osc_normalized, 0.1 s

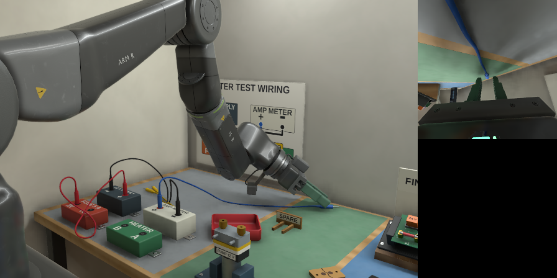R 814 -35 23, 44 -67 -60, 83 55 -1, 25. Base. Camera -28 -394 347, 75 63 -20, 64 -77 0

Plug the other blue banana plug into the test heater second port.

[0.001, -0.005, -0.019, 0.000, 0.000, 0.000, 0.55, 0.000, 0.000, 0.000]
